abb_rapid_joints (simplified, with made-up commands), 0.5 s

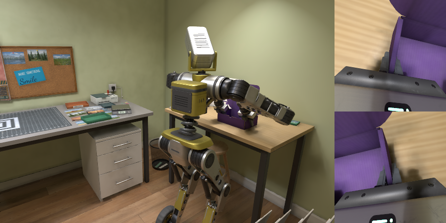R joints 55 36 -78 116 27 -91 82, 462 -129 27, 55 -10 -83, -14 -99 3, 11. L joints 84 34 -109 109 41 -63 85, 495 94 24, 56 -8 -83, -14 -99 0, 9. Torso joints 357. Base. Camera -928 -711 531, 67 68 -29, 71 -70 1
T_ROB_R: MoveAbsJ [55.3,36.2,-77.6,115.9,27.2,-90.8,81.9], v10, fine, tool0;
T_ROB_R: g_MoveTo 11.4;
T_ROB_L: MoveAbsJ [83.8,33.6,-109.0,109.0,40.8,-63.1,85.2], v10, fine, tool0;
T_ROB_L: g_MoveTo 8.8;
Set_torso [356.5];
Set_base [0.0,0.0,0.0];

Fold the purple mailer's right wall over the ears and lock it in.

T_ROB_R: MoveAbsJ [54.6,35.0,-79.3,114.0,24.5,-91.2,81.6], v20, fine, tool0;
T_ROB_R: g_MoveTo 8.1;
T_ROB_L: MoveAbsJ [83.2,33.6,-109.2,108.9,39.0,-62.9,86.1], v10, fine, tool0;
T_ROB_L: g_MoveTo 4.5;
